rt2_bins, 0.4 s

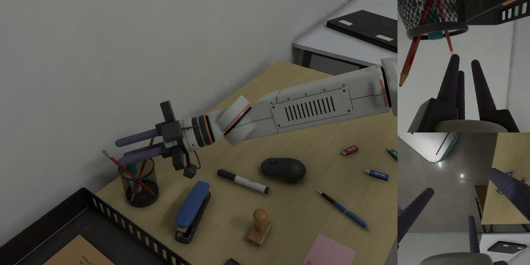R 434 35 237, 0 0 -100, 0 100 0, 116. L 592 769 158, -1 97 -24, -100 -2 -6, 30. Camera 63 636 614, 78 -3 -62, -8 -100 -5

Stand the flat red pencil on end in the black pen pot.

0 128 128 128 128 128 128 0 128 119 131 128 128 128 190
